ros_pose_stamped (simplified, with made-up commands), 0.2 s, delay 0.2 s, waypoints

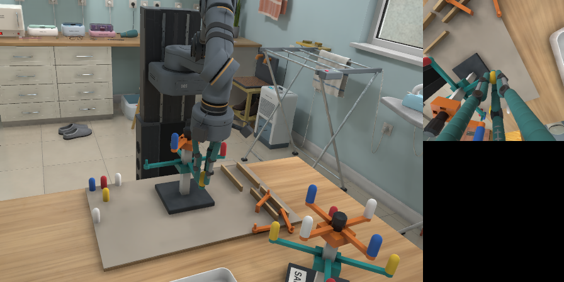R 592 -122 981, -11 0 -99, 98 18 -11, 17. Base. Camera 1320 -473 1467, -81 40 -43, 41 91 9
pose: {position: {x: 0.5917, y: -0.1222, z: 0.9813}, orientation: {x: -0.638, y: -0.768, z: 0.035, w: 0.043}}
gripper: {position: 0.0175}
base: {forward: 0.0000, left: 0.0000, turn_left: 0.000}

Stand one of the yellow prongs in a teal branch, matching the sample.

pose: {position: {x: 0.5872, y: -0.1224, z: 0.9913}, orientation: {x: -0.639, y: -0.769, z: -0.004, w: -0.005}}
gripper: {position: 0.0094}
base: {forward: 0.0000, left: -0.0001, turn_left: 0.000}
